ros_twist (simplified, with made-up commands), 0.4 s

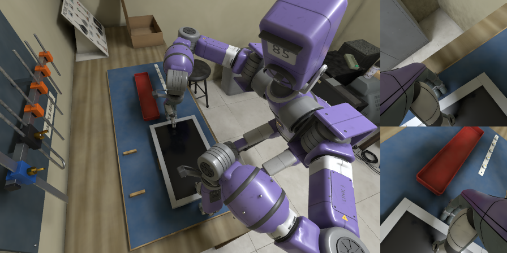R 497 -153 46, 4 46 -89, 2 -89 -45, 43, tips 14 18 124, 21 76 125, 4 77 125, -12 77 122. L 498 177 46, 3 -46 -89, -2 -89 46, 43, tips 15 -18 124, 21 -76 125, 4 -76 125, -12 -77 122. Base. Camera 620 340 660, -24 -57 -78, -94 34 4

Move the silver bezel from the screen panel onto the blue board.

right_twist: {linear: {x: 0.000, y: 0.002, z: -0.014}, angular: {x: 0.00, y: 0.00, z: 0.00}}
right_gripper: {position: 0.044}
right_thumb: {thumb_x: 0.000, thumb_y: 0.000, thumb_z: 0.000}
right_index: {index_x: 0.000, index_y: 0.000, index_z: 0.000}
right_middle: {middle_x: 0.000, middle_y: 0.000, middle_z: 0.000}
right_ring: {ring_x: 0.000, ring_y: 0.000, ring_z: 0.000}
left_twist: {linear: {x: 0.001, y: -0.004, z: -0.013}, angular: {x: 0.00, y: 0.00, z: 0.00}}
left_gripper: {position: 0.044}
left_thumb: {thumb_x: 0.000, thumb_y: 0.000, thumb_z: 0.000}
left_index: {index_x: 0.000, index_y: 0.000, index_z: 0.000}
left_middle: {middle_x: 0.000, middle_y: 0.000, middle_z: 0.000}
left_ring: {ring_x: 0.000, ring_y: 0.000, ring_z: 0.000}
cmd_vel: {linear: {x: 0.000, y: 0.000}, angular: {z: 0.000}}
